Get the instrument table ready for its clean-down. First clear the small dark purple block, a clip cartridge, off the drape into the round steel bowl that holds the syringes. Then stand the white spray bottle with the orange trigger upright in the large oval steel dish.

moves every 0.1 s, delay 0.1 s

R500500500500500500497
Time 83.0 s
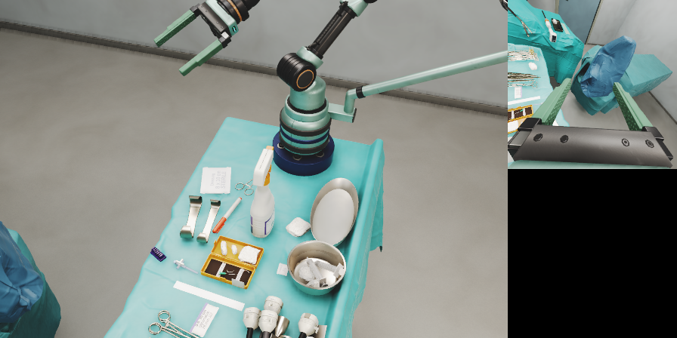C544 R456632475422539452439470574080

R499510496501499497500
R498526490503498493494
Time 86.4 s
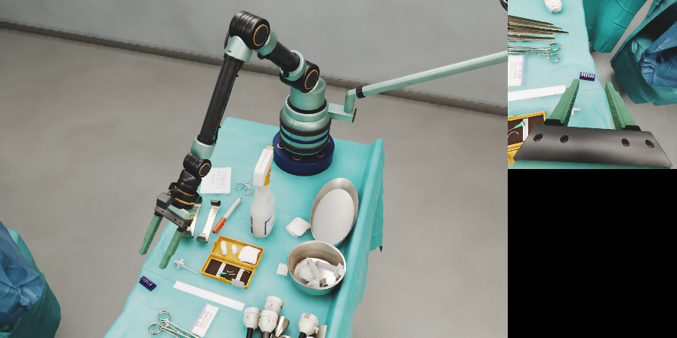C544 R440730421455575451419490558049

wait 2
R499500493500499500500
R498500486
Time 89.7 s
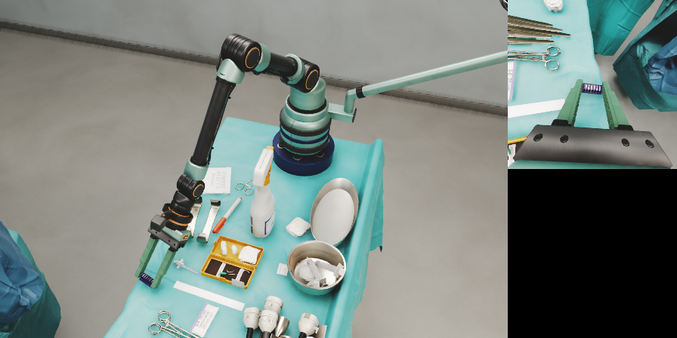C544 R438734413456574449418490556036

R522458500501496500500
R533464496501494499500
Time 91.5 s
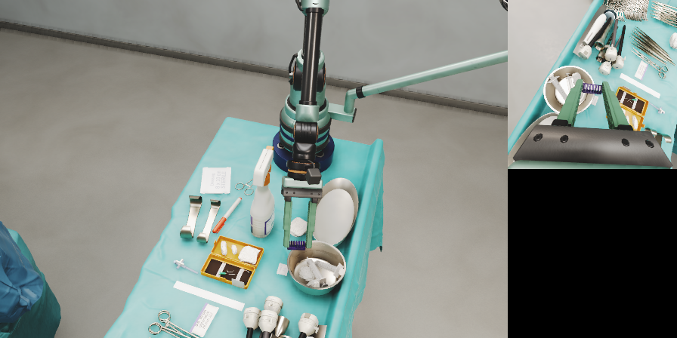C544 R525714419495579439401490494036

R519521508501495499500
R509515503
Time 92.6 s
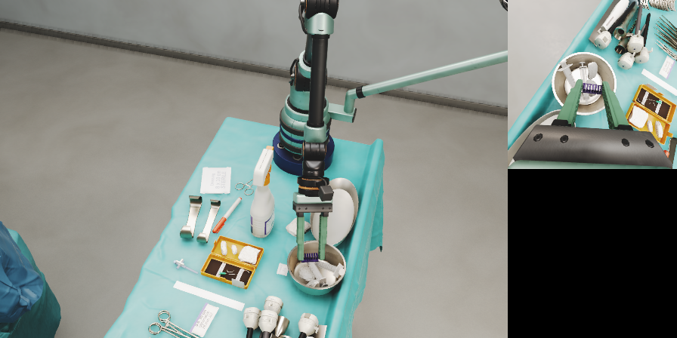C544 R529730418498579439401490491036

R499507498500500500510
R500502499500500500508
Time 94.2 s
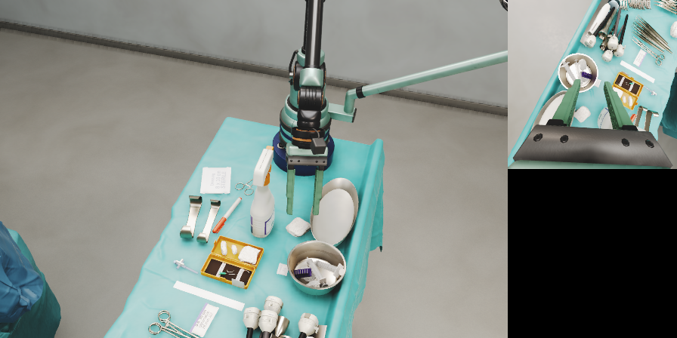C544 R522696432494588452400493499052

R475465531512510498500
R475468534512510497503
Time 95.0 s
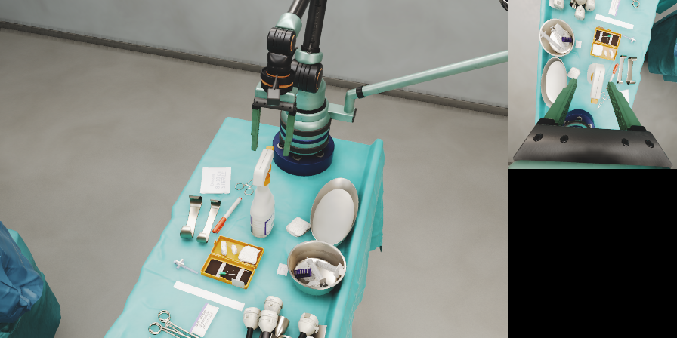C544 R506681457492598480403497525059

hold
hold
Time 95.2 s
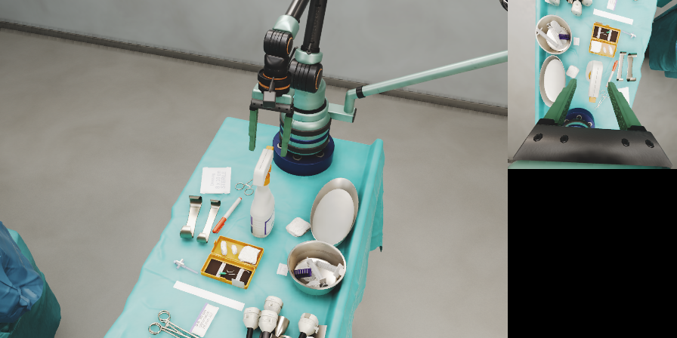C544 R506681457492598481403497525059

hold
hold
R498514498499500500500
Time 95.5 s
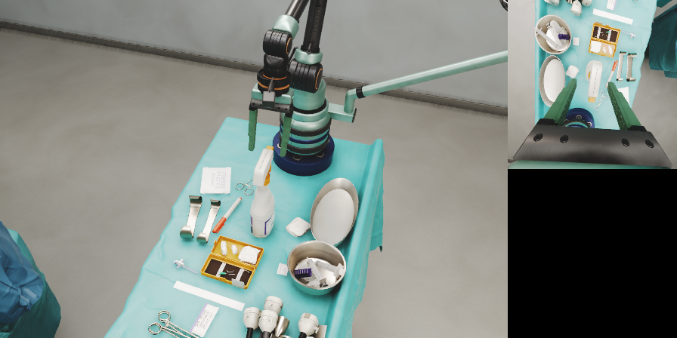C544 R505681457492598481403497525059

R496528495
R496530495499500500500
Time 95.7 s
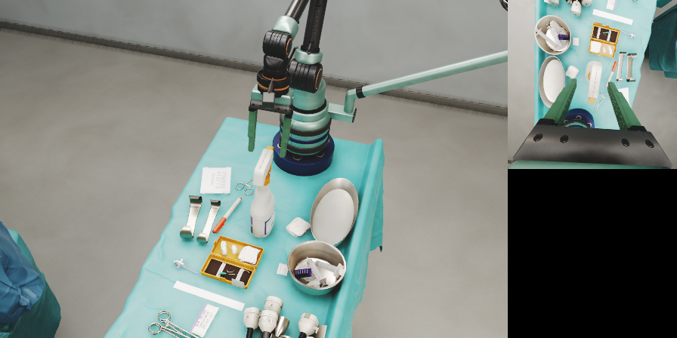C544 R505685456492598480403497525059

R497524496499500501460
R499515497499500500460
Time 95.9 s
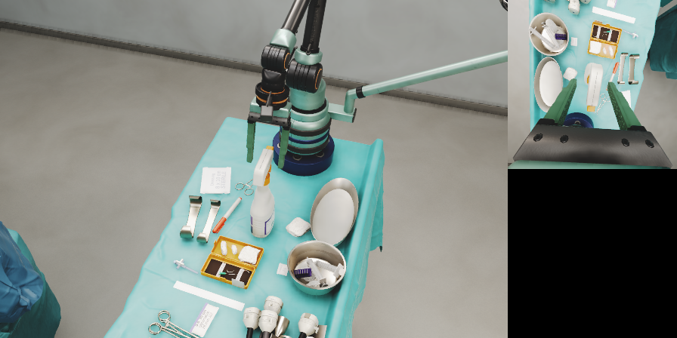C544 R504691455491598480403497525059

R500507499499500500460
R500502500500500500476
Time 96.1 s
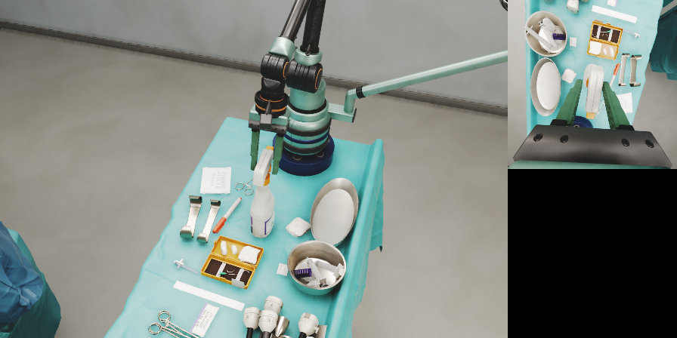C544 R504694455491597480403497526024

R499502500500500500500
hold
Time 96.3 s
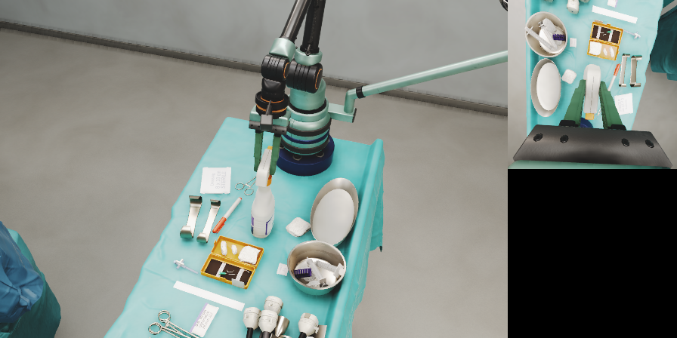C544 R504694455491597480403497526024

hold
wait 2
R499489501
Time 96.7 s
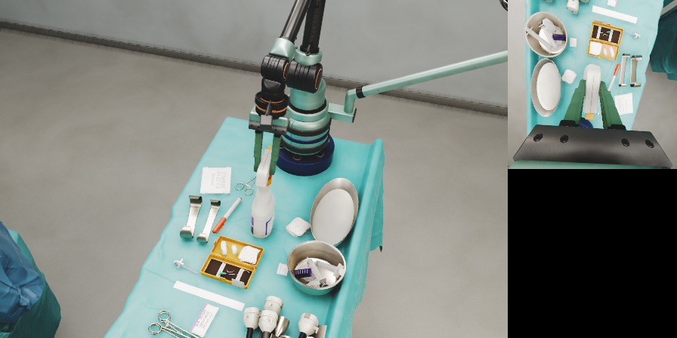C544 R504694455491597480403497526024

R501476501
R511465500499496500500
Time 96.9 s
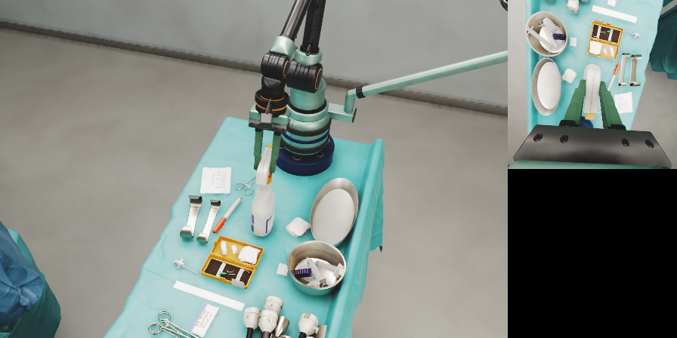C544 R504689455491598480403497526024

R524463503499491500500
R535474505499487500500
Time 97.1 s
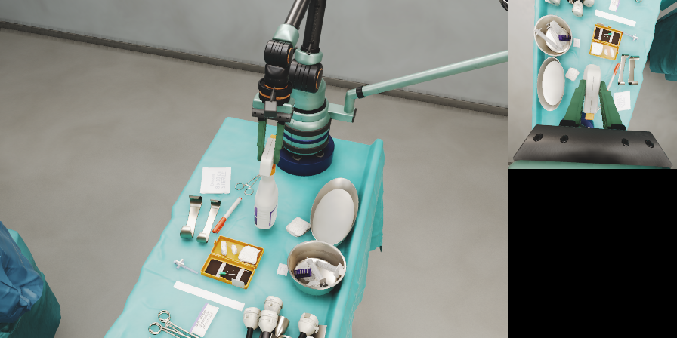C544 R509682456493598479402497520024

R543488506499483500500
R546496507500481500500
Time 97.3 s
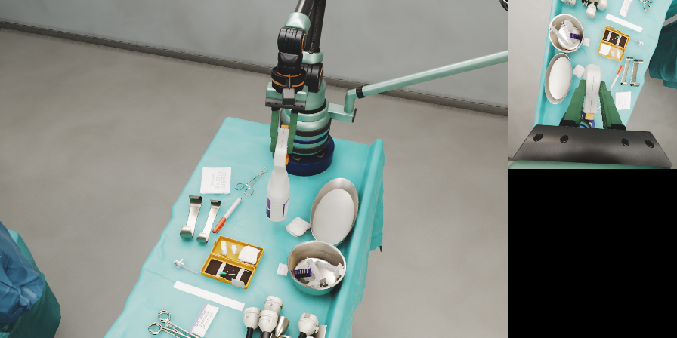C544 R518679457495597478400497508024

R545498507500481500500
R543499506500481500500
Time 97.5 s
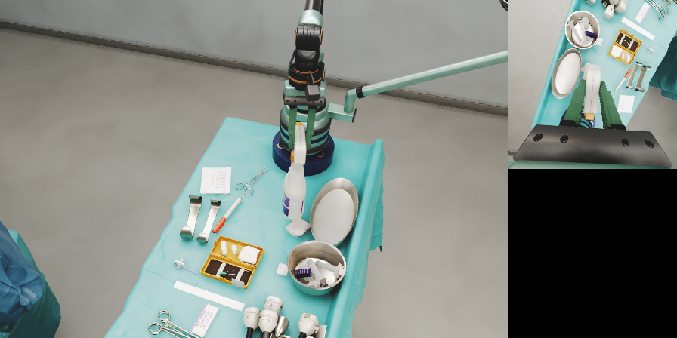C544 R528679458498597477400497494024

R541499506500481500500
R540499506500481500500
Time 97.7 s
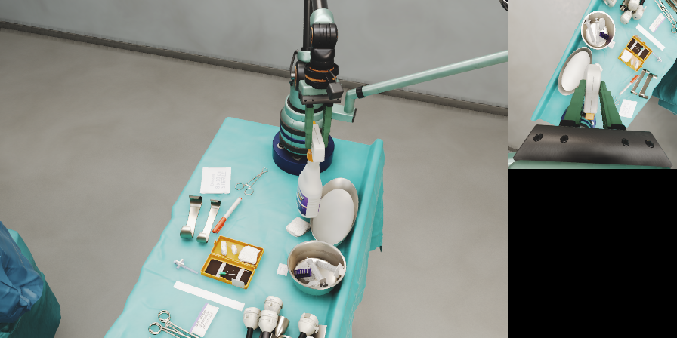C544 R537679460501597477402497481024

R538501506500482500500
R530505504500486500500
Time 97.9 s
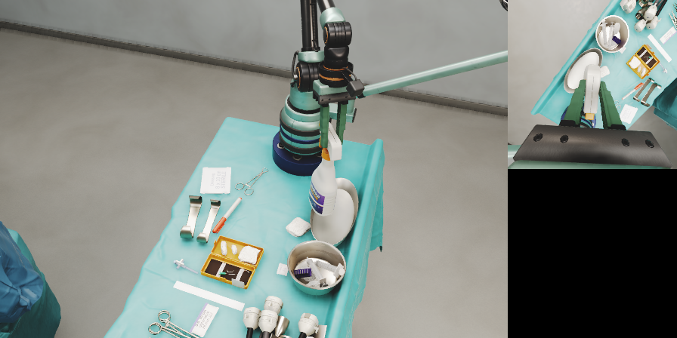C544 R545679461504597478405497468024

R521508503500490500500
R511506502500494500500
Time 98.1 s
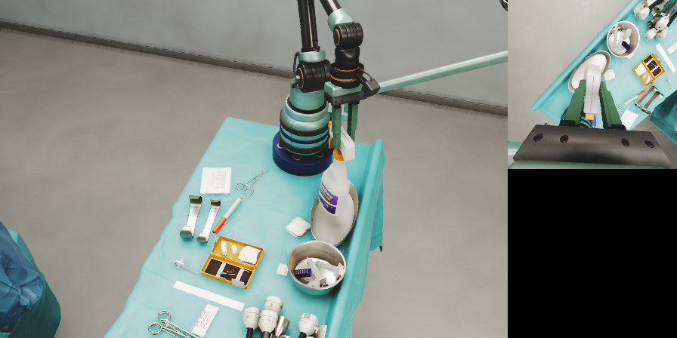C544 R550681462506597478408497461024

hold
R501499500
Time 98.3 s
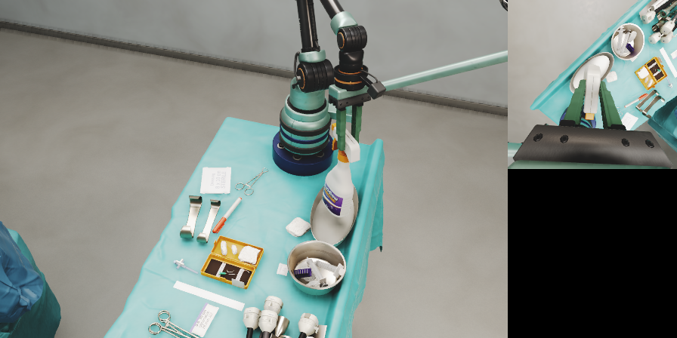C544 R551682462506597478409497459024

hold
R500500500
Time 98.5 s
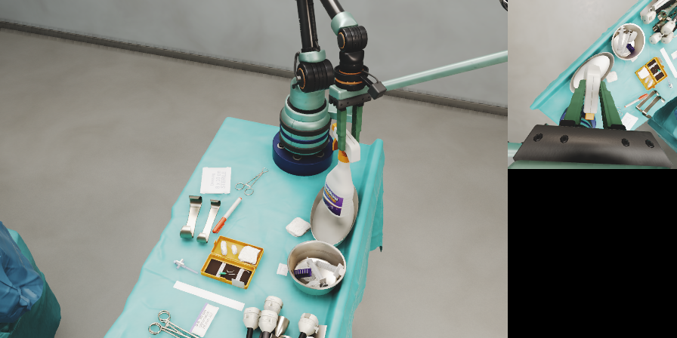C544 R551682462506597478409497459024

R499508499
R499516499
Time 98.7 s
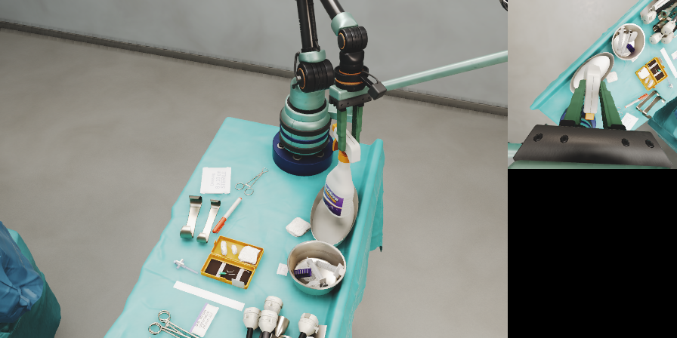C544 R551684462506597478409497459024

R500518500
R500514501
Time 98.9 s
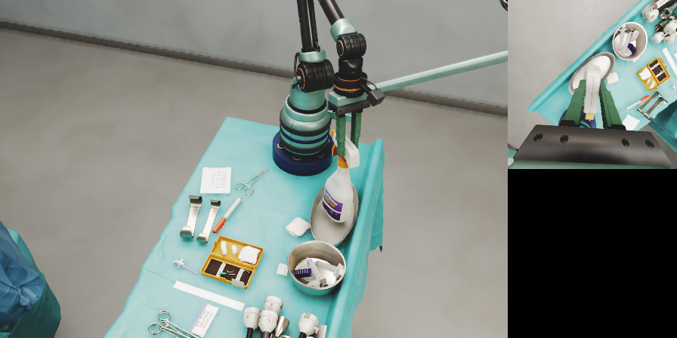C544 R551688462506597478409497459024

R500511500
R499509500
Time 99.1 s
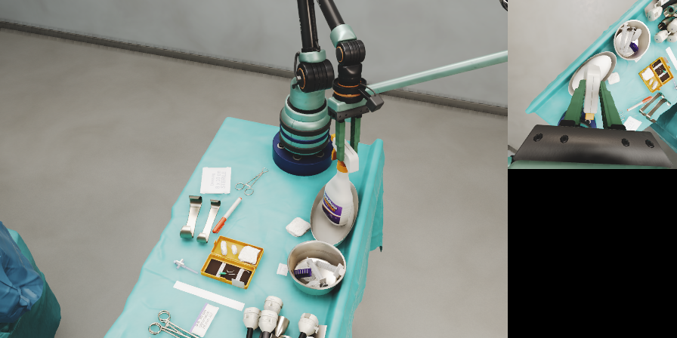C544 R551691462506597478409497459024

R499506500
R500502500
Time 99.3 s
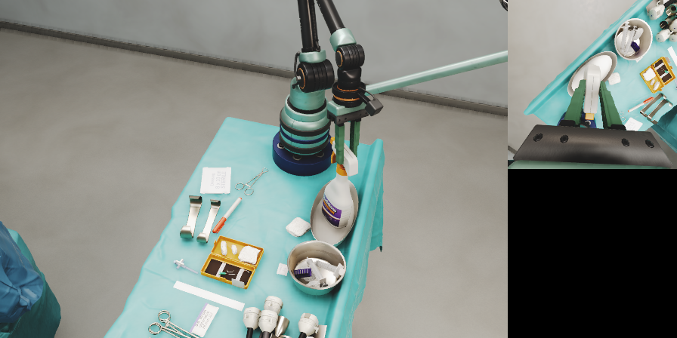C544 R551693462506597478409497459024

hold
hold
R500502500500500500540
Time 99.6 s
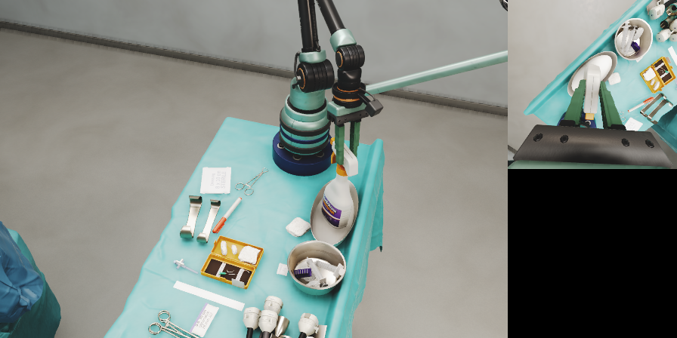C544 R551693462506597478409497459024

R500502500500500500540
R500502500500500500540
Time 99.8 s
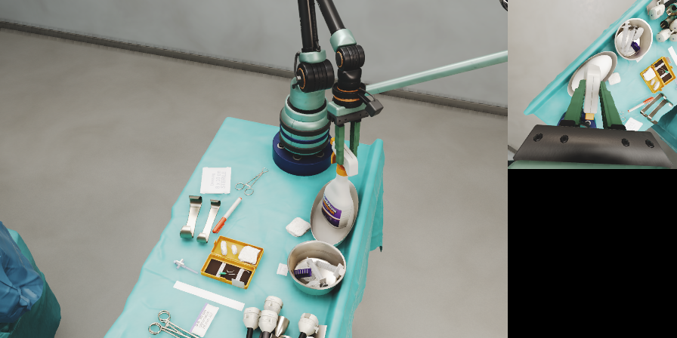C544 R551693462506598479409497459054

R500501500500500500512
hold
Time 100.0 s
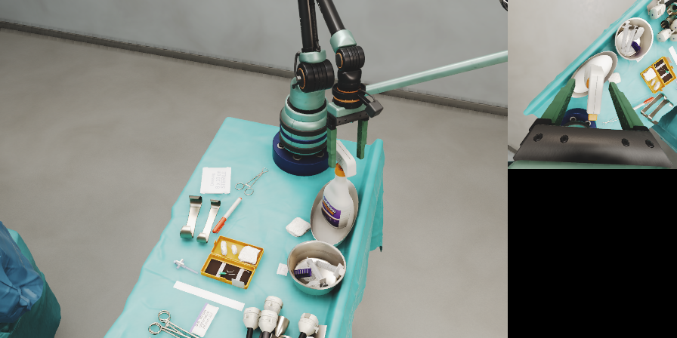C544 R551693462506598479409497459064

hold
R499493501500500500510
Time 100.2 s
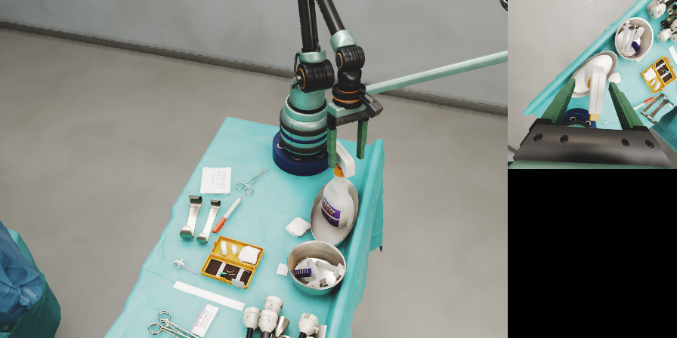C544 R551693462506598479409497459064

R499481502
R500469503497500499516
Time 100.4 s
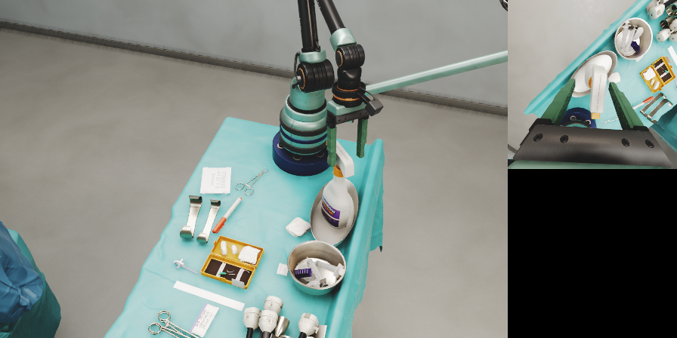C544 R551689462506597478409497459074

R500461504494500498500
R500460503491500497500
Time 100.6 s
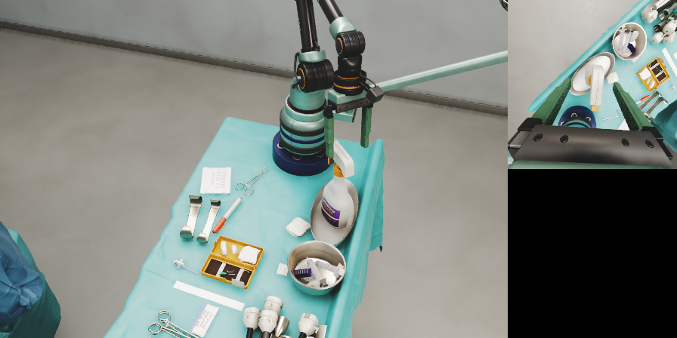C544 R551681463508596474409496459080

R500464502488500497500
R500470501488499497500
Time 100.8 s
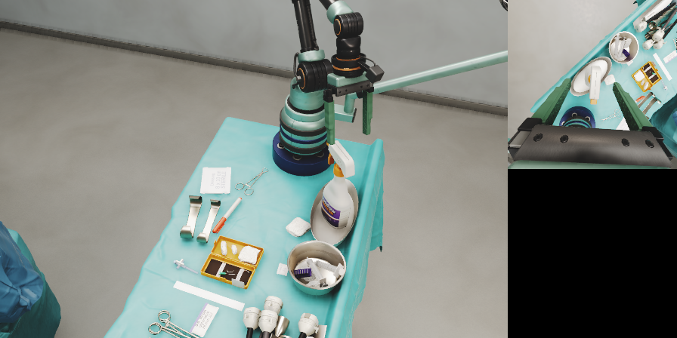C544 R551673464510593466409495459080

R500477500490500497500
R500486499494500498500
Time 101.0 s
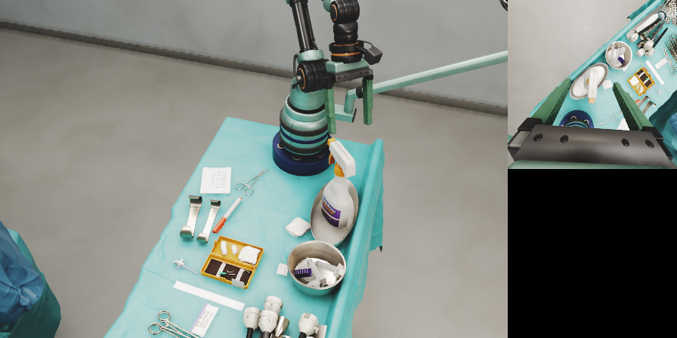C544 R551668464512590459409494459080

R500494500497500499500
R500499500
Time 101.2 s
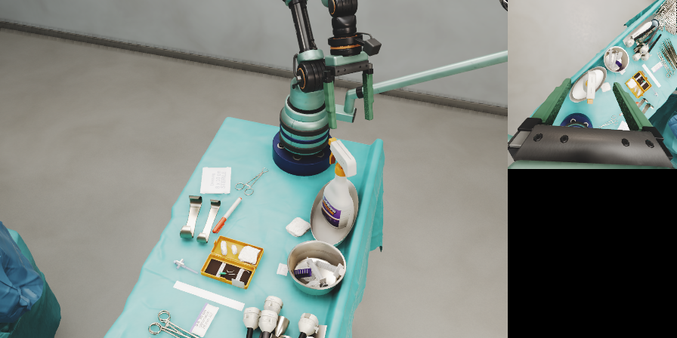C544 R551666464513589456409493460080

hold
hold
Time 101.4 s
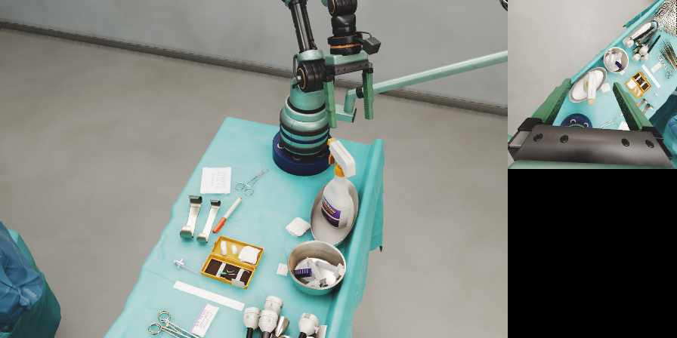C544 R551666464513589456409493460080

hold
hold
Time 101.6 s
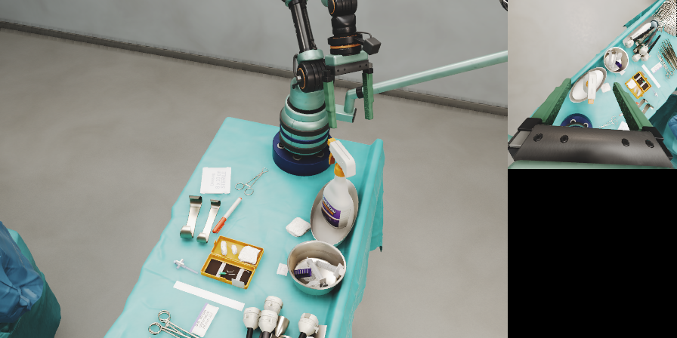C544 R551666464513589456409493460080

hold
hold
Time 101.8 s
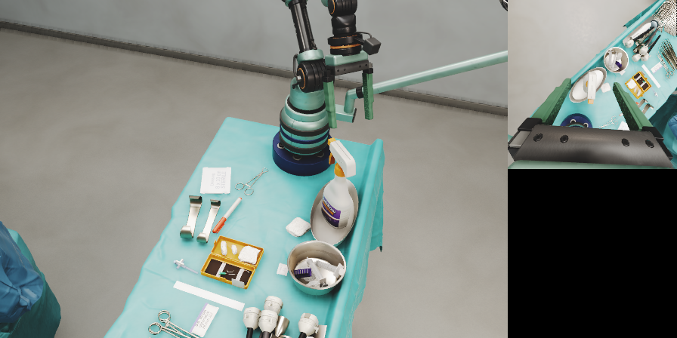C544 R551666464513589456409493460080

hold
hold
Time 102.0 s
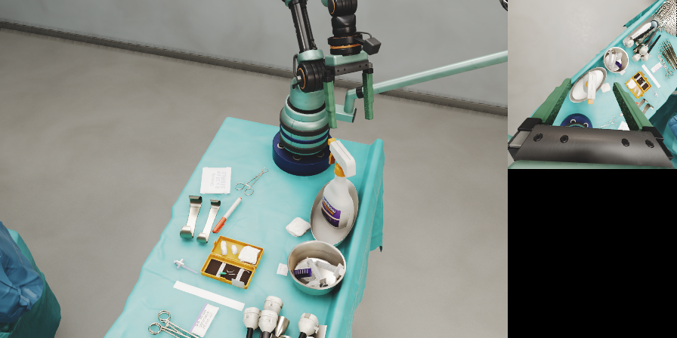C544 R551666464513589456409493460080

hold
hold
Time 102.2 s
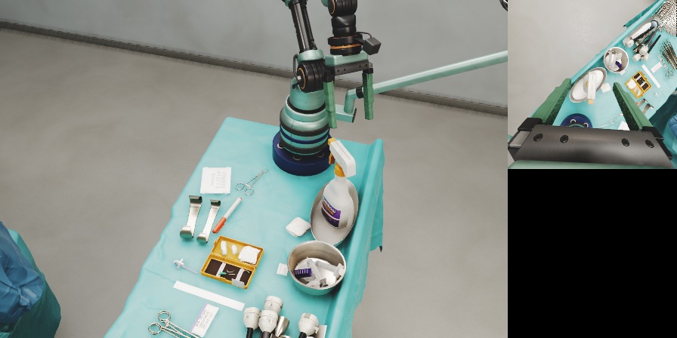C544 R551666464513589456409493460080

hold
hold
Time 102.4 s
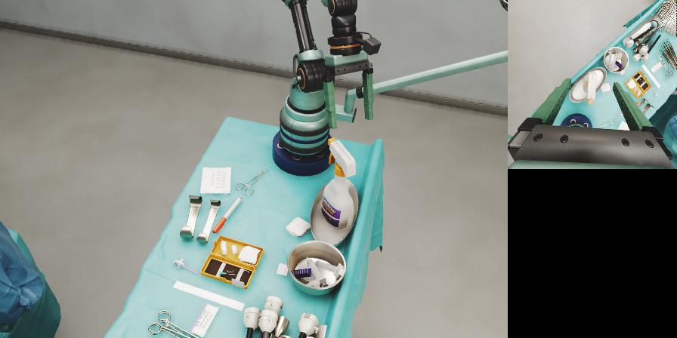C544 R551666464513589456409493460080

done
